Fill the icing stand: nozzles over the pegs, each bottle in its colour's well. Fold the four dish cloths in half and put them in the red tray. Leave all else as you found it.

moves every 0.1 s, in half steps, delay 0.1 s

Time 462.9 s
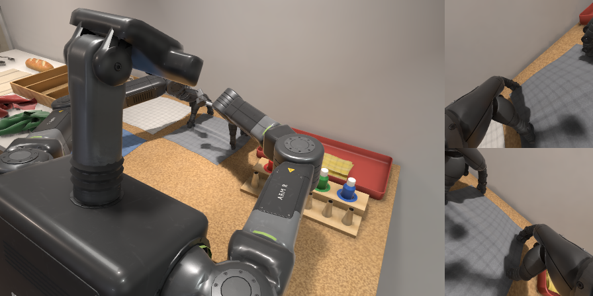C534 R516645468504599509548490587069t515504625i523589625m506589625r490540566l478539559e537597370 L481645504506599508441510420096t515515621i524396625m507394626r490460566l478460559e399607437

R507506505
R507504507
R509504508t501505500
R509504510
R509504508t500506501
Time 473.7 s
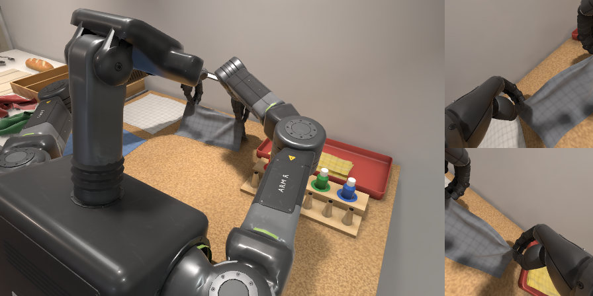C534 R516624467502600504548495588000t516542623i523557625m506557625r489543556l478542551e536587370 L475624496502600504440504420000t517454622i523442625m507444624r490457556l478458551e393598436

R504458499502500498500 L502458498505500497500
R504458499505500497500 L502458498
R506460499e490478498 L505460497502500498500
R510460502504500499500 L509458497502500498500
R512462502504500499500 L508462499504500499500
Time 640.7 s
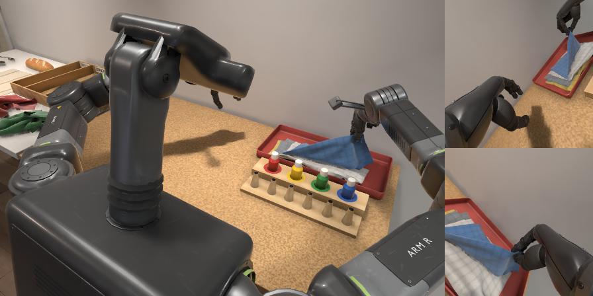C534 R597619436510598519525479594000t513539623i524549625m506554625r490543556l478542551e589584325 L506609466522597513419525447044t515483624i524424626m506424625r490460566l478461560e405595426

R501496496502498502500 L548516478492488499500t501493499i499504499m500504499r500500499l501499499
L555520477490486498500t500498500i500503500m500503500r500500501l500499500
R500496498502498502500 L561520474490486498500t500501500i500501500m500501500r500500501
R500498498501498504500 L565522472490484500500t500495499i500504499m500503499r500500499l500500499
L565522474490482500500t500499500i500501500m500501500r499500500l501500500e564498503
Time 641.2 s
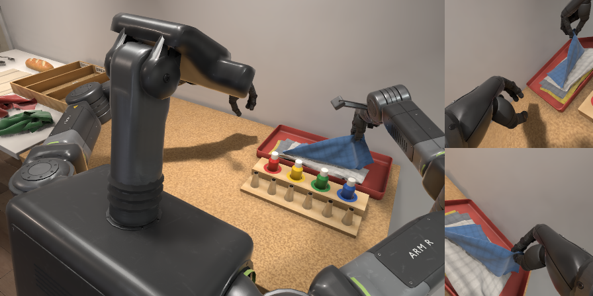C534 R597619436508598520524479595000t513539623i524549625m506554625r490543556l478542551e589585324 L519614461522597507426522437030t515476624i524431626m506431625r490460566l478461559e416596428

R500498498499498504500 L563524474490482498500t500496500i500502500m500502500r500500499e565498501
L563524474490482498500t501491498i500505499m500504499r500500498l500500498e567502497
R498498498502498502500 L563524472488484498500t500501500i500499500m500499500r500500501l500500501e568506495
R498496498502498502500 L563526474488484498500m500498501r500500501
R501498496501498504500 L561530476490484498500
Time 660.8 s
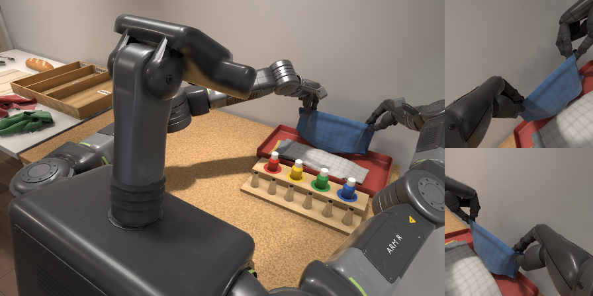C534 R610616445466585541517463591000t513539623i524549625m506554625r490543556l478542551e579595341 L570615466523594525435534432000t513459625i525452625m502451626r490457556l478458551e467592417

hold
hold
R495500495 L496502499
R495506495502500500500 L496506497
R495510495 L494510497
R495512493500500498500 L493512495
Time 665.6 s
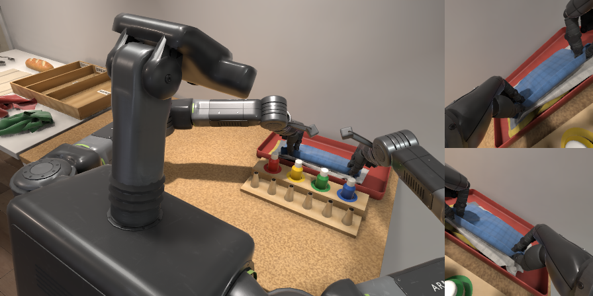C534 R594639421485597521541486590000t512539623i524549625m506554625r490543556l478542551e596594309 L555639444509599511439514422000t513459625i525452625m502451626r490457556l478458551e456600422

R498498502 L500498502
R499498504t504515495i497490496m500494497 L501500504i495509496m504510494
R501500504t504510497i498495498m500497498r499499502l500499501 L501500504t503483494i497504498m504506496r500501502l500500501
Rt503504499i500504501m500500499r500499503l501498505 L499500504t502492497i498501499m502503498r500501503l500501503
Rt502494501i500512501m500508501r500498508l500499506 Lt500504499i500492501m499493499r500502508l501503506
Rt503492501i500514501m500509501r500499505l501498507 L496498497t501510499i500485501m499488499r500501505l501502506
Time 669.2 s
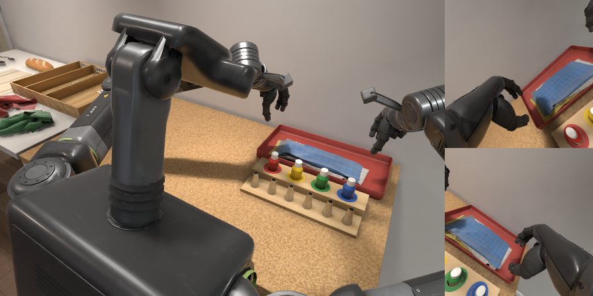C534 R597607408493597523539482590048t515515625i524578625m507578626r490540566l479539560e597582299 L535606445513598514435519426047t515484624i524422625m506422625r490460566l478461560e439586426

R507482436499498492500t500498500i500501500m500501500e505500444 L419488499502506498500t500502500i500499500m500499500
R507486436501498492500t500494500i500505500m500505500e502496439 L419488501502506498500t500506500i500495500m500495500
R507486436501500492500t500498500i500502500m500502500e501506443 L417488500500506498500t500502500i500498500m500498500
R505482436501500492500t500493500i500507500m500508500e501504445 L417486498500506498500t500507500i500492500m500492500
R505488436499500492500t500489500i500511500m500511500 L419490499502506498500t500511500i500489500m500489500
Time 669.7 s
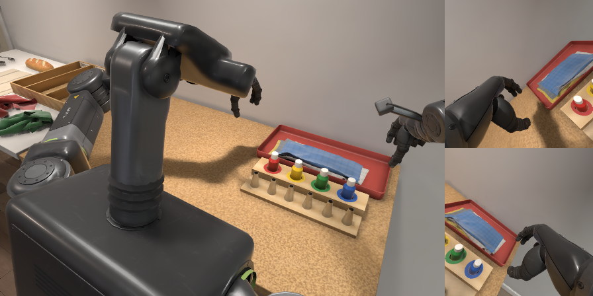C534 R599603392500597524537477590060t515509625i524584625m507584626r490540566l479539560e598582284 L515603445516598515432522430060t515491625i524416626m506416625r490460566l478461560e418587428

R506486442499498492500t500485500i500515500m500515500 L423488501502504498500t500516500i500487500m500485500
R507488446499498492500t500484498i500515499m500516499 L423486501502504498500t500516498i500485499m500484500
R504490450499500494500 L429490500502504498500
R503490456501500494500i499505499 L437490500500504498500i500494499
R502490464 L447492499500504498500e447502479
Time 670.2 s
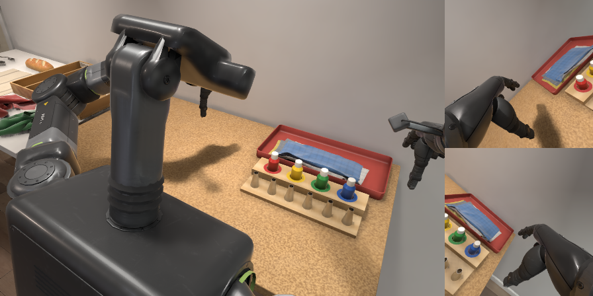C534 R601600378507597524535475590096t515489623i524605625m507605625r490540566l479539560e597585271 L496600445518597517430525433096t515511623i524395625m506395625r490460566l478461560e398590424

R503492470501500496500 L456492499
R502492476 L466494498
R501496480 L474496500500502500500
R500496488 L486496502
hold
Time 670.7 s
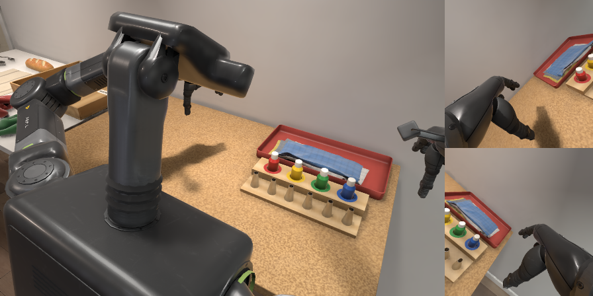C534 R602599371509596525534474590096t515488623i523606624m507606625r490540566l479539560e596587264 L487599445519597517428526435096t515512623i524396625m506394625r490460566l478461560e388591420

hold
L498498498
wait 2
R500498500
L500498500
R500498498
hold
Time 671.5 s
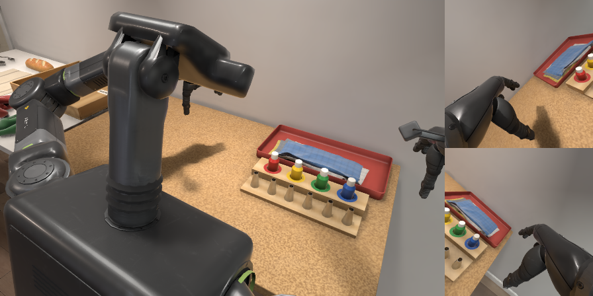C534 R602599371509596525534474590096t515488623i523606624m507606625r490540566l479539560e596587264 L486599445519597517428526435096t515512623i524396625m506394625r490460566l478461560e387591420

hold
hold
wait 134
R501502506500496498500
R506506513502494498500
R511510522504490501500
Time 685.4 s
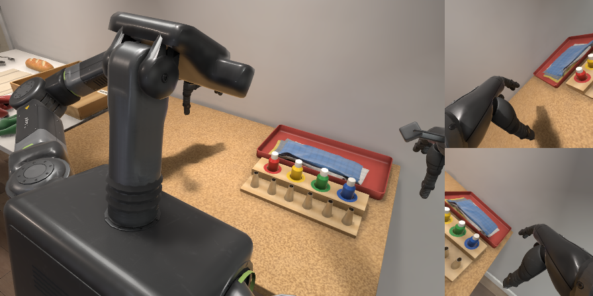C534 R603599372509596525533473591096t515488623i523606624m507606625r490540566l479539560e596587264 L487599446519597517428526435096t515512623i524396625m506394625r490460566l478461560e387591420

R514512529506484501500
R514514535506478501500
R517516541508476501500
R521520546510474502500
R522524550512470502500
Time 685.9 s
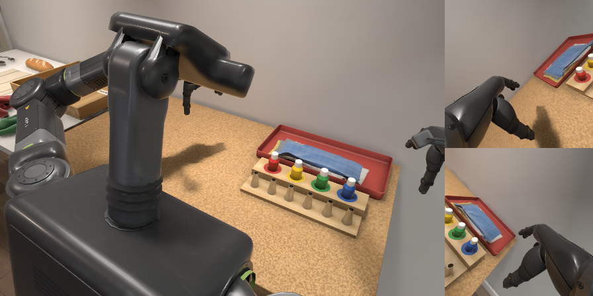C534 R607604381503595531517469593096t515488623i523606624m507606625r490540566l479539560e597588268 L487599446519597517428526435096t515512623i524396625m506394625r490460566l478461560e387591420

R522524552512468500500
R523524555512466500500
R519526554512464500500
R517530554514464502500
R512532553514464500500
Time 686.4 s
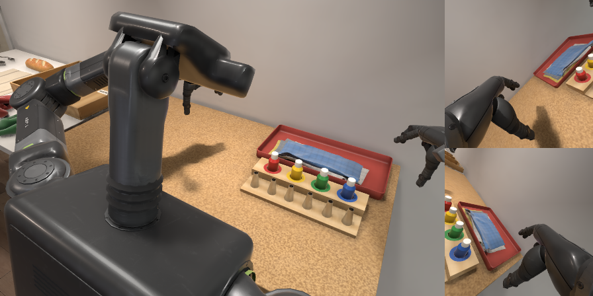C534 R612611396491591539489460591096t515488623i523606624m507606625r490540566l479539560e599593281 L487599446519597517428526435096t515512623i524396625m506394625r490460566l478461560e387591420

R507534554512464500500
R503534553510466500500e491524592
R502534551510468500500
R500532547510470500500
R499528542510474502500
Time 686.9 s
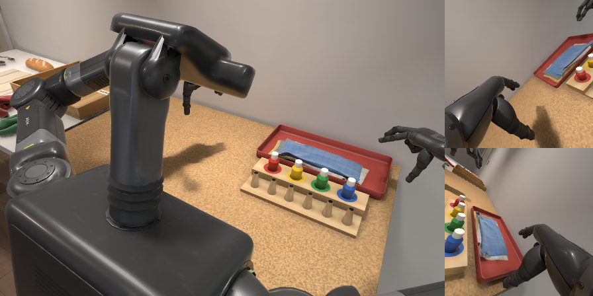C534 R614620410477587544464451579096t515488623i523606624m507606625r490540566l479539560e598600303 L487599446519597517428526435096t515512623i524396625m506394625r490460566l478461560e387591420

R498524536508478501500
R499520530506482499500
R498514522504488499500
R494510513502492500500
R493504503e473492540
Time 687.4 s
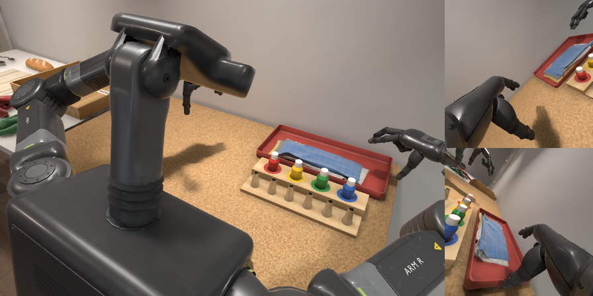C534 R613626418469584544452446569096t515488623i523606624m507606625r490540566l479539560e588601328 L486599446519597517428526435096t515512623i524396625m506394625r490460566l478461560e387591420

Re495502507
hold
hold
hold
hold
hold
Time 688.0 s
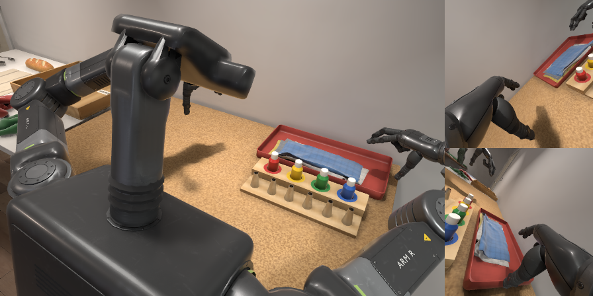C534 R613626419468584544451446568096t515488623i523606624m507606625r490540566l479539560e585600333 L486599446519597517428526435096t515512623i524396625m506394625r490460566l478461560e387591420

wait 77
Rt505502501i501502499m500501500
Rt533523502i501509496m499509499r500499505l500500501
Rt557553490i502525486m499522495r498507532l500500514
Rt552579469i503534476m498532489r494547553l492522540
Rt514586454i502527478m498530485r490592532l483565535
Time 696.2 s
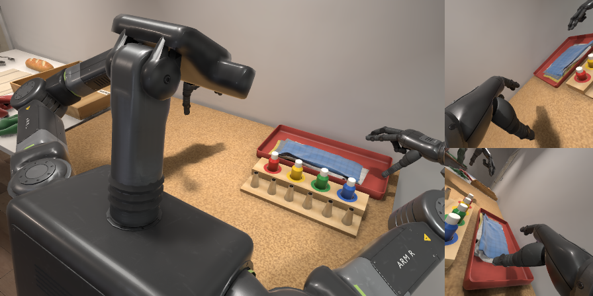C534 R613626419468584544451446568084t564524619i525623616m506623622r490542590l479538570e585600333 L486599446519597517428526435096t515512623i524396625m506394625r490460566l478461560e387591420

Rt485563463m499522483r494588500l481576511
Rt479533480m500511490r500550481l488557484
Rt489510495i499498501m500504497l497519489
Rt497495505i494477518m499478516r501494504l500506495
Rt493480512i491446528m499431520r502456517l502485509
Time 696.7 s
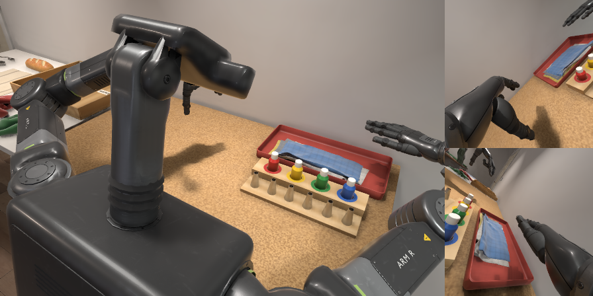C534 R613626419468584544451446568028t560601577i525638603m504651606r483638604l459619590e585600333 L486599446519597517428526435096t515512623i524396625m506394625r490460566l478461560e387591420

Rt483466511i492424518m501402486r505414497l510443511
Rt471458500i498436504m502424456r507418458l516424482
Rt473464493i501464496m503467457r506455447l514444462
Rt482477495i501490498r502490467l510480466
Rt492491497i499500500m500498493
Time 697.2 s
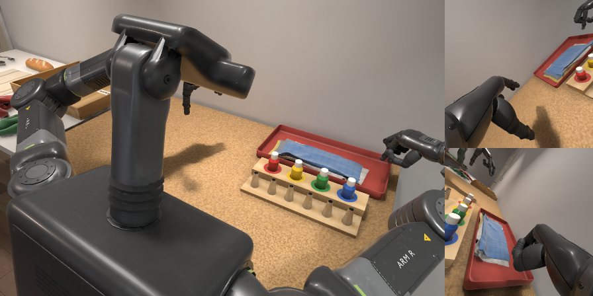C534 R613626419468584544451446568000t531552585i518545624m506544580r490541571l476539570e585600333 L486599446519597517428526435096t515512623i524396625m506394625r490460566l478461560e387591420

Rt492496497i500502501m500500495r500500497l501499494
Rt497498498i500499500r500500499l500500496
Rt498499498i500499500m500500498l500501497
Ri500499500
Rt499500498
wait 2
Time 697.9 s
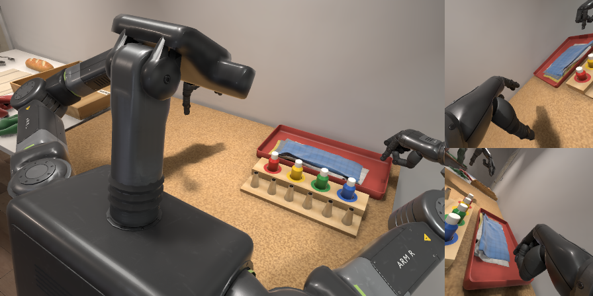C534 R613626419468584544451446568000t521544581i517547624m506543574r490540566l478539560e585600333 L486599446519597517428526435096t515512623i524396625m506394625r490460566l478461560e387591420

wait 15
R496502501498504498500
R495508505496508497500
R493512505494516497500
R489514506492522497500
R485518506488528496500
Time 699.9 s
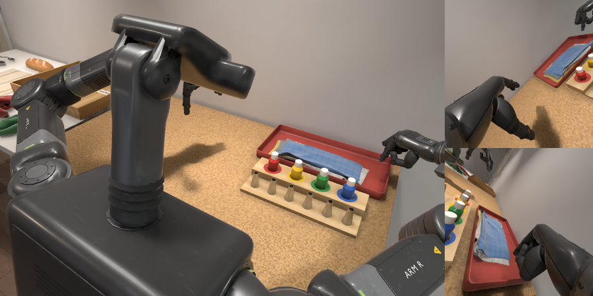C534 R613628420472586543454449573000t521544580i517547624m506543574r490540566l478539560e589603326 L486599446519597517428526435096t515512623i524396625m506394625r490460566l478461560e387591420

R484520510488532496500
R484522512487534494500
R484524512487532494500e511484469
R484522510489530494500
R487524508488528496500
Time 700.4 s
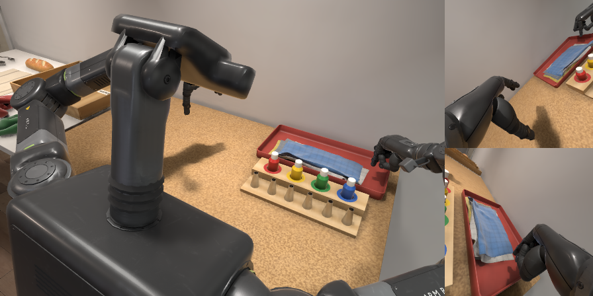C534 R610635423487591538474460588000t521544580i517547624m506543574r490540566l478539560e595605313 L486599446519597517428526435096t515512623i524396625m506394625r490460566l478461560e387591420

R491526505490524496500
R493524505492520497500
R496520501
R496514501498504498500
R496514499
